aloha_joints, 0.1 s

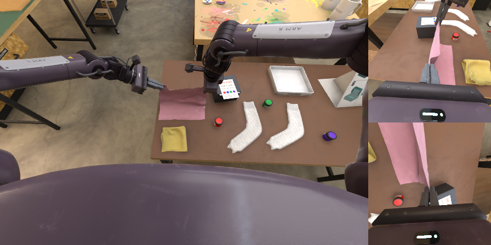R joints 100 23 -115 92 -61 -7 69, 559 -75 131, 28 4 -96, 96 -1 28, 2. L joints 89 51 -120 86 -16 35 -126, 561 133 127, 14 -78 -60, -99 -11 -9, 2. Torso joints 746. Base. Camera 120 4 657, 45 2 -89, 5 -100 0
[1.554, 0.898, -2.089, 1.509, -0.273, 0.604, -2.203, 0.02, 1.737, 0.396, -1.999, 1.598, -1.061, -0.116, 1.204, 0.02, 0.746, 0.000, 0.000, 0.000]

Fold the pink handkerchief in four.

[1.516, 0.838, -2.085, 1.414, -0.255, 0.632, -2.205, 0.00, 1.715, 0.355, -2.033, 1.510, -1.021, -0.090, 1.167, 0.00, 0.748, 0.000, 0.000, 0.000]
